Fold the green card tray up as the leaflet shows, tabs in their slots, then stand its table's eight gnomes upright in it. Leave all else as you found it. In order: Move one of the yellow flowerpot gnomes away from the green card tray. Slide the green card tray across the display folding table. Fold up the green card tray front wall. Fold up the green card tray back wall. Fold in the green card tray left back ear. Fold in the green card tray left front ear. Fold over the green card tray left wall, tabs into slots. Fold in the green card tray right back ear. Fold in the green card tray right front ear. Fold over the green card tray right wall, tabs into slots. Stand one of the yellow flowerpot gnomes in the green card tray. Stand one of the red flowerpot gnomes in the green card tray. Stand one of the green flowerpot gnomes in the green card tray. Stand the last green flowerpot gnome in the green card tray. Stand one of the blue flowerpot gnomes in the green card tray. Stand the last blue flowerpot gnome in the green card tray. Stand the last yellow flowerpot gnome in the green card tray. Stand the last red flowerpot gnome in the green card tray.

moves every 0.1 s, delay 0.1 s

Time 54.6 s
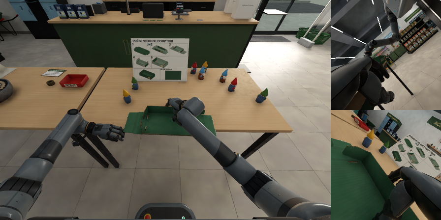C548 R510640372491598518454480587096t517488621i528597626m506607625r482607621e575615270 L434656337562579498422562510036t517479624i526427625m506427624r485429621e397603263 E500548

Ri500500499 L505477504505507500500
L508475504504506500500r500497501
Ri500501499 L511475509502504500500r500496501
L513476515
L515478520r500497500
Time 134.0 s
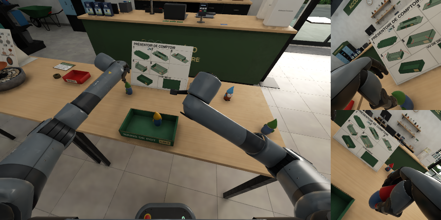C548 R527600353502599511521489597036t517518624i526571625m506571625r486564621e591598281 L437610421501597525496525403062t517492624i527415625m506414625r484414621e414583298 E500548

R447495482
R447496482e461497521
R445497482t501517497i499489498m500494498e474475531
R446500483e484456538
R454509485e481466528
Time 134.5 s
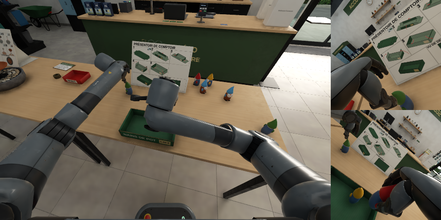C548 R497598344503599511521489597036t517518624i526571625m506571625r486564621e572595295 L437610421501597526496526403062t517492624i527415625m506414625r484414621e414583298 E500548

R461520487e476490512
R476536492e487508498
R492549497e503515490
R501554499e509516488
R502551500e508514489
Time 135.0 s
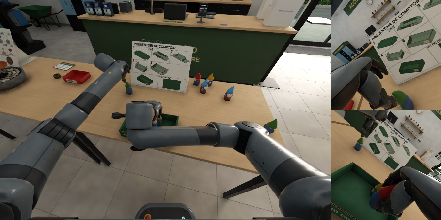C548 R483616339503599510521489597036t516518624i526571625m506571625r486564621e565589301 L437610421501597526496526403062t517492624i527415625m506414625r484414621e414583298 E500548

R501540500e505511491
R500526500e503507494
R500512500
hold
hold
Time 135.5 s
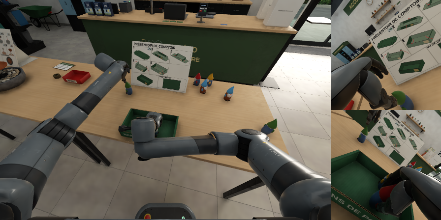C548 R484631339502599510521489597036t516518624i526571625m506571625r486564621e567594297 L437610421501597526496526403062t517492624i527415625m506414625r484414621e414583298 E500548

hold
Rt501513498i499492498m500495499 L499512501t500497500i500502500m500503500r500502500
Rt500504500i500497500m500498500 L498525503t500495500i500504500m500505500r500505500
R500498500t500499500i500501500m500501500r500501500 L498532504i500504500m500505500
R500497500t500499500m500501500r500502500 L499529504t500496500i500505500m500505500r500505500
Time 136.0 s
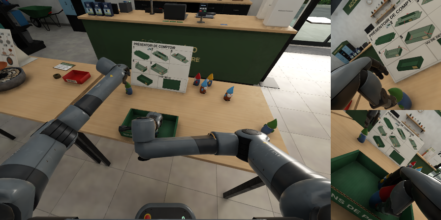C548 R484631339502599510521489597037t516517624i526572625m506571625r486564621e567594297 L437617421501597525496525403055t517489624i527417625m506418625r484417621e415585298 E500548

R500494500t500499500i500502500m500502500r500503500 L499525502t500496500i500505500m500505500r500505500
R500488499t500498500i500502500m500503500r500503500 L500522500i500505500m500505500r500505500
R500470499t500495500i501507500m500507500r499507500 L500521500t500496500i500505500m500506500r500505500
R503455500t501491499i501511499m500511499r499514500e498487509 L500520500t500496500i499505500m500506500r500505500
R515455501i501511499m500511499r499513500e508486508 L500512500t500496500i499506500m500506500r500506500
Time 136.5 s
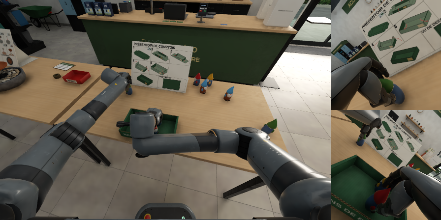C548 R484621339502599510521490597047t516513624i526577625m506577625r485570621e567593298 L436630422501597525496525403043t517484624i526424625m506426625r485424621e419588298 E500548

R529465502r499512500e522490501 Lt500501500i499506500m500501500r501506500
R543480504t500499500i500503500r499508500e536494492 Li499506500r501506500
R552493505e547496484 Li500503500r501506500
R555500505e550496478 Lt500492499i500502499m500503499
R555501504e549494473 Lt501485498i500505499m500505499
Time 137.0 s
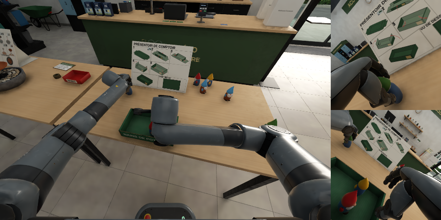C548 R504609341502599510521489597062t517507623i527586625m506586624r484586621e581588296 L436632422501597525496525403040t517485624i526431625m506427625r486433621e420588298 E500548

R554500504e548490470 L500500500
R554500504e546487466 Li500506499m500506499r500501500
R554500505e543483464 Li499507498
R555501505e540479461 Lt500488498
R555501504e536476458 Lt500487498m500506498
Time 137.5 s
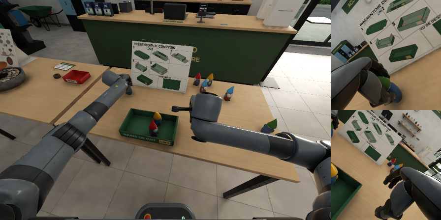C548 R533609343502599511521489597062t517507623i527586625m506586624r484586621e607582279 L436632422501597525496526403037t517482624i526431625m506427625r486435621e420588298 E500548

R554500502e532471457
R554501501e528466456 Lt501487498
R555502500499500500500e523459457 Lt501486498
R555502500e518454458
R554502499e511447463 Le501501500
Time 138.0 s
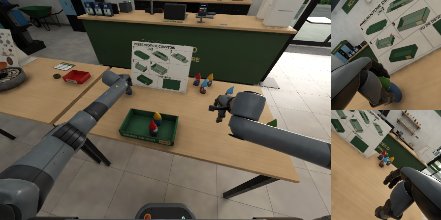C548 R563610344502599510521490597062t517507623i527586625m506586624r484586621e624565255 L436632422501597525496525403037t517482624i525431624m506427625r486435621e420588298 E500548

R547502498500501499500e504444472 Lt502485498
R542502498e496442482
R538502499 Li499507498m500507498
R535503499e475421503 Lt501485497
R533502499
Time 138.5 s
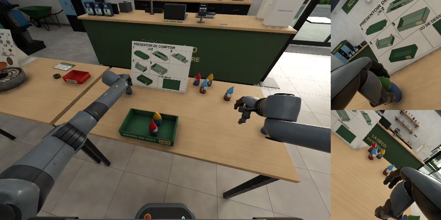C548 R587610344503599511522489597062t517507623i527586625m506586624r484586621e624533242 L436632422501597525496525403036t517482624i526431624m506428625r486435621e420589298 E500548

R536500499499500501500 Lt501484497
R543501498
R551502498 Lt501484497i499508498
R555502498 Lt501483497
R556502498
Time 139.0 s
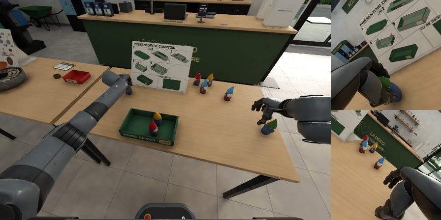C548 R610611343502599510521490597062t517507623i527586625m506586624r484586621e616515241 L436632422501597525496526403036t517482624i526431624m506428625r486435621e421589298 E500548

R555502499
R552503499
R534502499
R513500499
hold
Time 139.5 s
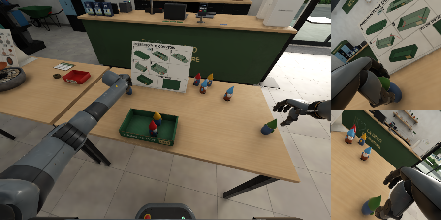C548 R634612342501599510521490597062t517507623i527586625m506586624r484586621e617516240 L436632422501597525496525403036t517482624i526431624m506427625r486435621e420589298 E500548

R499499500
hold
hold
hold
R499501501 L500499499
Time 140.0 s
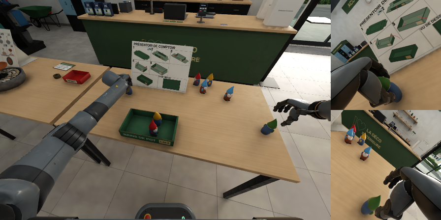C548 R634612342502599510521490597062t517507623i527586625m506586624r484586621e617516240 L436632422501597525496525403036t517482624i526431624m506427625r486435621e420589298 E500548

hold
hold
hold
L500476499
L501455496e483490499
L506451483e476495491
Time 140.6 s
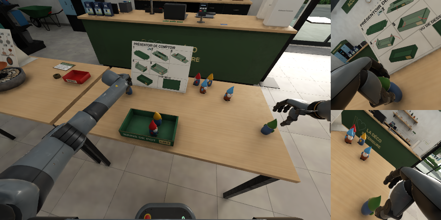C548 R634612342502599510521490597062t517507623i527586625m506586624r484586621e617517240 L436629422501597525496525403036t517482624i526431624m506427625r486435621e419588297 E500548

L512464468500500500500e474506482
L516479457
L518490451500499500500
L520496448
L520498448
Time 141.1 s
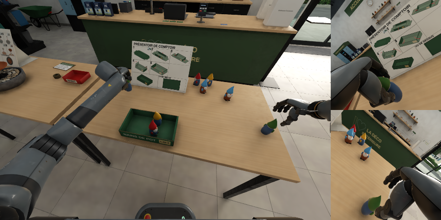C548 R634612342502599510521490597062t517507623i527586625m506586624r484586621e617517240 L443612405501596527497527404036t517482624i526431624m506428625r486435621e407592288 E500548

L521498448499499500500
L520498448
L520498448e491511475
L520500449e492510476
L518510455499499500500e496511476
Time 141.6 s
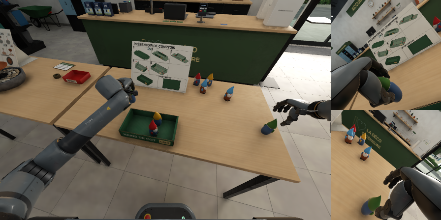C548 R634612342502599510521490597062t517507623i527586625m506586624r484586621e617517240 L454611377500596527498527404036t517482624i526431624m506428625r486435621e401601273 E500548

L514523464
L508537479
R500500500 L503544493
R500500500 L501538500
L500526500
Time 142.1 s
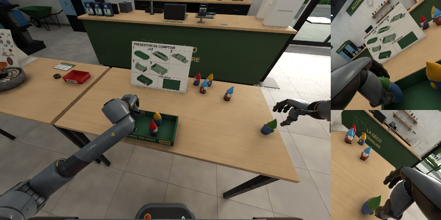C548 R634612342502599510521490597062t517507623i527586625m506586624r484586621e617517241 L460625362500597526499526403036t517482624i526431624m506428625r486435621e400607260 E500548

L500512500
hold
hold
hold
R502515502t500504500i500497500m500497500r500498500 Lt501487498i500506499m500506499
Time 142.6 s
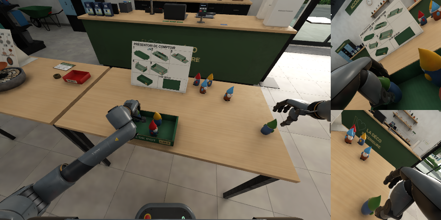C548 R634612342502599510521490597062t517507623i527586625m506586624r484586621e617517240 L460632362500597526499526403036t517482624i526431624m506427625r486435621e401609258 E500548

R503530503t500507500i499495500m500495500r500495500 L500499500t500496500i500502500m500502500
R504535502i499495500 L500498500t500501500i500499500m500499500r500499500
R502530502t500505500i499495500m500495500r500495500 L500497500t500501500i500499500m500499500r500498500
R500527501t500504500i500495500m500495500r500495500 L500494499t500501500i500498500m500498500r500497500
R499523501t500504500i500495500m500495500r500495500 L500488499t500502500i500498500m500498500r500497500
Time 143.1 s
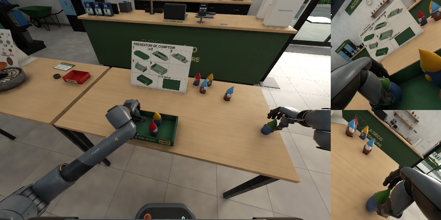C548 R635627343502600510522490597049t517514623i527580625m506580624r484580621e623529241 L459631362500597526499526403040t517484624i526430625m506426625r486434621e401608258 E500548

R499515500t500498500i500495500m500495500r500495500 L500472500t500505500i501493500m500495500r499493500e495493510
Ri500495500m500495500r500495500 L498456500t500509500i501487500m500490500r499486500e493488516
R500500500i500495500m500495500r500494500 L490452498499503500500i501487500m500490499r499487500
Ri500495500m500495500r501494500 L480458494497506501500r499488500
Ri500495500m500495500r501494500 L465475491495510501500t500501500r499492500
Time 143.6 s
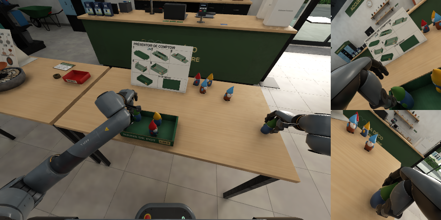C548 R635632343502599510522490597042t517513623i526572625m506572624r485572621e625536240 L457612361501597525496525403060t517492624i527416625m506416625r484420621e398604263 E500548

Ri500495500m500495500r501494500 L454492488494513501500m500499500
Ri500495500m500495500r501494500 L449501487494515501500
Rt500503500i500499500m500500499 L448501486494515501500
Rt501510499i500498499m500500499 L449501487494515501500
Rt501517498i500496498m500499499 L453501488494514501500
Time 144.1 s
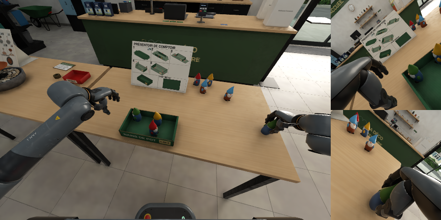C548 R635632343502599510522490597039t517512623i525568625m506568624r486564621e625536241 L432609354504599514472515405062t517493624i527414625m506414624r484413621e383591250 E500548

Rt501518498i499492498m500496499 L471501492496508501500
Rm500495499 L490500497
Rt501516498i499489498m500492498r500498500
Rt502513498i499490498m500493498
Rt502511499i499492499
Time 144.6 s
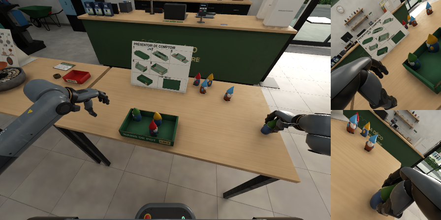C548 R635632343502599510522490597036t516516623i525568625m506569625r486562621e625536241 L421609351504599510462511408062t517493624i527414625m506414624r484413621e378585244 E500548

Ri499493498m500494499
R500499500m500495499
hold
hold
R500499499
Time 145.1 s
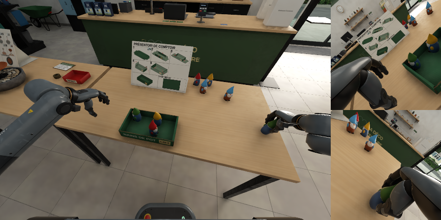C548 R635632343502599510522490597037t517515624i525568624m506568625r486561621e625536241 L422609351504599510463510408062t517493624i527414625m506414624r484413621e378585244 E500548

hold
hold
hold
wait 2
R500477500
R497455500
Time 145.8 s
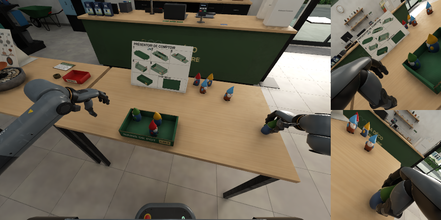C548 R635631343502600510522490597037t517515624i525568624m506568625r486561621e625536240 L422609351504599510463510408062t517493624i527414625m506414624r484413621e378585244 E500548

R483451501t501514498e483455498
R468461501t501515498i499492498m500495498e484465497
R456475502t501517497i499491498m500494498e488477499
R450487502t501518497e493488501
R447493503500500500500e498497503
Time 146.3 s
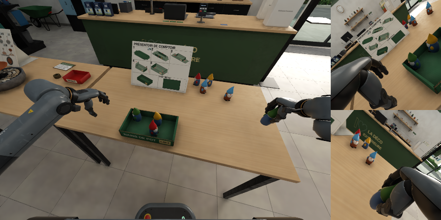C548 R620611344502599510521490597036t516515623i525568625m506568625r486561621e618517240 L422609352504599510463510408062t517493624i527414625m506414624r484413621e378585244 E500548

R446493504
R445493504
R445493504500499500500
R447493504
R449493503501500500500e523580507
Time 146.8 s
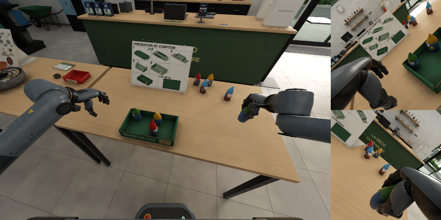C548 R591608346502599510521490597036t516516623i525568625m506568625r486561621e620523242 L422609351504599510463510408062t517493624i527414625m506414624r484413621e378585244 E500548

R449492503e512578519
R445492504e500567533
R444493505t503517498e491556541
R445493504e484545545
R446492503e478537547
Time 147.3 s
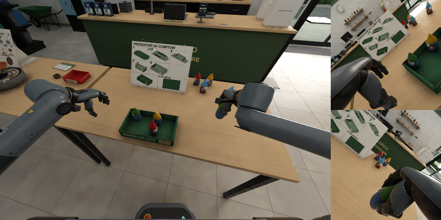C548 R562604348502599510521490597036t516516624i525568625m506568625r486561621e625560254 L422609351504599510463510408062t517493624i527414625m506414624r484413621e378584244 E500548

R446493503e473530548
R446493504
R446493504
R446493503e464508544
R446494503e462503541
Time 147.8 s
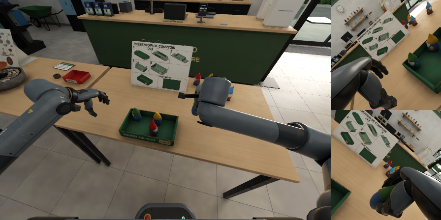C548 R533601350502600509521490597036t517516624i525568625m506568625r486561621e609576280 L422609351504599510463510408062t517493624i527414625m506414624r484413621e378584244 E500548

R447494504501499500500e457504537
R447496504e455503533
R453506503e461504524
R462519502500500501500e469508514
R478536501e484513502
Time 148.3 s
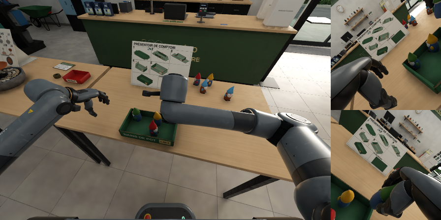C548 R506601352503599510521490597036t517516624i525568625m506568625r486561621e587577299 L422609351504599509463510408062t517493624i527414625m506414624r484413621e378585244 E500548

R493548500e497517493
R500552500e503518489
R501550500e503516489
R501539499
R501526499
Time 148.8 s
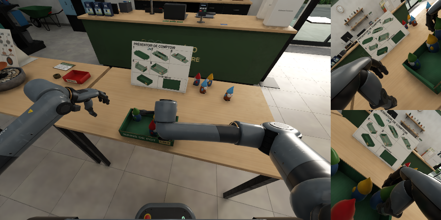C548 R502626352502599510521490597036t517516624i525568625m506568625r486561621e583586297 L422609351504599510463510408062t517493624i527414625m506414624r484413621e378585244 E500548

R500512500
R500504500
L500500500
hold
Rt501514498i499492498m500495498
Rt500505499i500497499m500498499
Rt500499500i500501500m500501500
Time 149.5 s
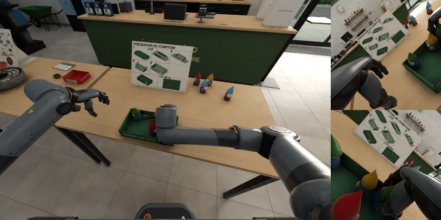C548 R502631352502599510521490597036t517516624i525568625m506568625r486561621e583588295 L422609352504599510463510408062t517493624i527414625m506414624r484413621e378585244 E500548

R500498500t500499500i500501500m500501500r500502500
R500497500t500499500i500502500m500502500r500503500
R500494500t500498500i500502500m500502500r500503500
R501489500t500496500i501506500m500506500r499506500
R501472500t500492500i501513500m500512500r499513500
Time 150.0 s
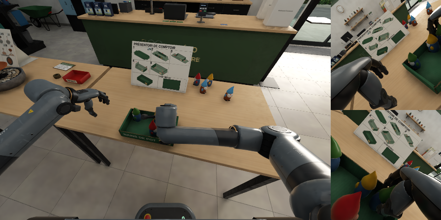C548 R502630352502599510521490597041t516513624i526570625m506571625r486564621e583588295 L422609352504599510463510408062t517493624i527414625m506414624r484413621e378585244 E500548

R502455500t500492500i501514500m500514500r498519500e501484509
R512454506t500496500e509480507
R526465514t500501500r499510499
R539481521
R546494525
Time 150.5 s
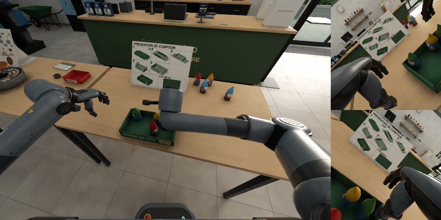C548 R507611355502599510521489597063t516506624i527585625m506586625r484584621e587580297 L422609352504599510463510408062t517493624i527414625m506414624r484413621e378585244 E500548

R549501527r500501500
R549502527e528487483
R549501527
R549501527500500499500
R549501527
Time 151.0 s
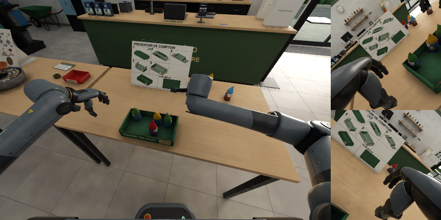C548 R533610369502599510521490597062t516508624i527586625m506586625r484586621e602574288 L422609352504599510463510408062t517493624i527414625m506414624r484413621e378585244 E500548

R549501527
R550502527
R549501527e510489492
R549501527e508489494
R549501527e504493498
